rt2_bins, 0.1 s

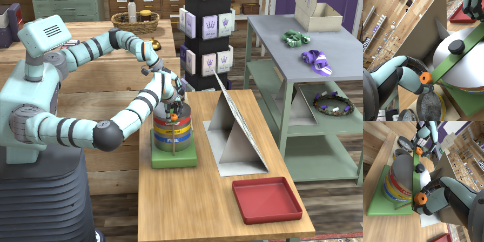R 555 -69 1004, -1 -1 -100, 55 84 -1, 32, tips 14 17 105, 18 62 105, 3 62 105. L 556 128 1005, 0 1 -100, -100 3 0, 32, tips 11 -17 105, 18 -62 106, 3 -61 105. Base. Camera 487 -1530 1847, 6 86 -51, 100 -7 -1

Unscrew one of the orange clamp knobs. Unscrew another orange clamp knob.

0 128 128 128 128 128 86 146 128 128 128 128 128 128 128 128 128 128 128 128 129 128 85 142 128 128 128 128 128 128 128 128 128 128 128 128
